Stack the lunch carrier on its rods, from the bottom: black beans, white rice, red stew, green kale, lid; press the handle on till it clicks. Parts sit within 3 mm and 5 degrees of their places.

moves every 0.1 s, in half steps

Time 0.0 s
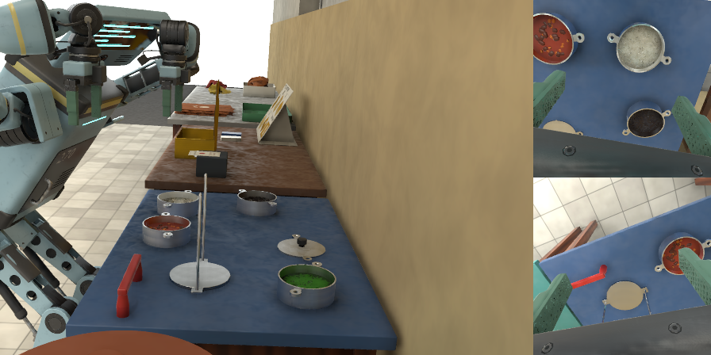C514 R404554560501600500512500599110e336520529 L441559637499600500513500599110e438527710

hold
hold
R500502500e499498498 L500502500e501498502
Re500494496 Le501494502
Re500490496 Le502490504
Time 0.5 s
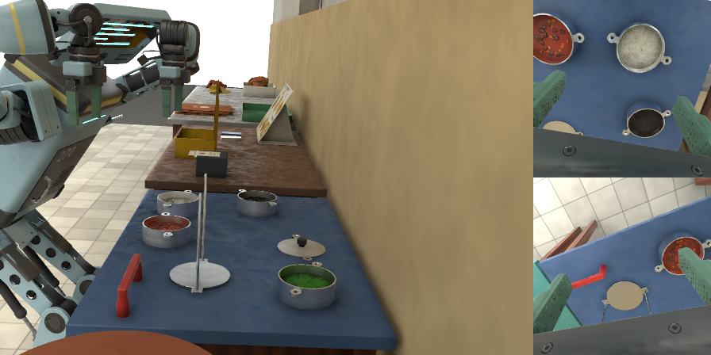C514 R404554560501600500512500599110e336519529 L441559636499600500513500599110e438527711

Re499486494 Le503488505
R500502500e498484492 Le504486504
Re500482491 Le503484505
Re500480491 L500504500e503482505
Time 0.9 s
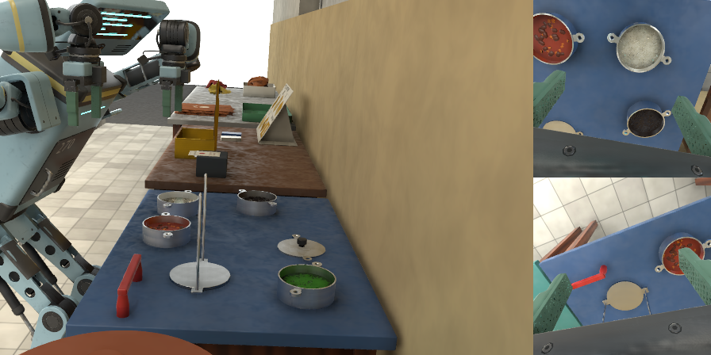C514 R404554560500600500512500599110e336516527 L441559637499600500513500599110e438524712

R500502500e500478491 Le503480505
Re500476491 Le503478505
Re500474491 Le503478505
Re500474491 Le500476504
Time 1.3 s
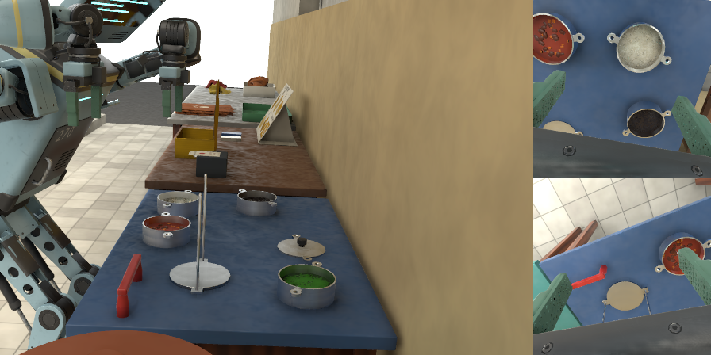C514 R404554560501600500512500599110e336511525 L441559636499600500513500599110e439519713

Re500474491 Le500476504
Re501472493 Le500476504
Re501470493 Le497476504
Re502472495 L500500500e497478504
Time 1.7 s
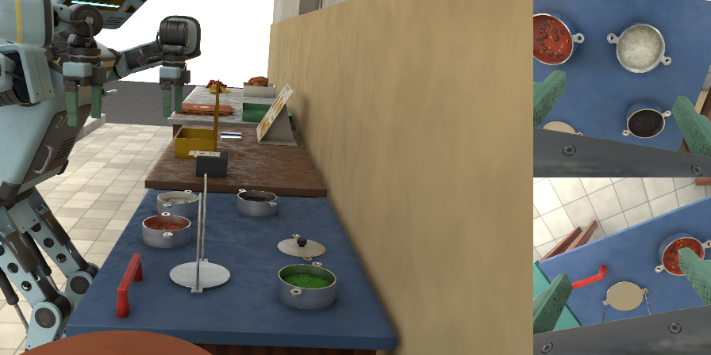C514 R404554560501600500512500599110e336505524 L441559637499600500513500599110e439513714

R499500498e500476496 Le496480502
Re501478497 L500500500e496482502
R498498501 L500498500e496484502
Le496486502
